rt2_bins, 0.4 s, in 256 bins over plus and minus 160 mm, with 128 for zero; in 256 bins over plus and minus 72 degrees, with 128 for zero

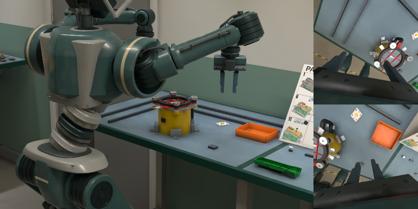R 468 -254 192, 0 1 -100, 58 -82 0, 32. L 399 81 218, 0 1 -100, 33 -94 -1, 110. Base. Camera -1089 -1207 659, 74 61 -28, 64 -77 1

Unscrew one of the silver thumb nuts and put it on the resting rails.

0 128 128 128 128 128 128 182 117 103 112 128 129 64 0 128 128 128
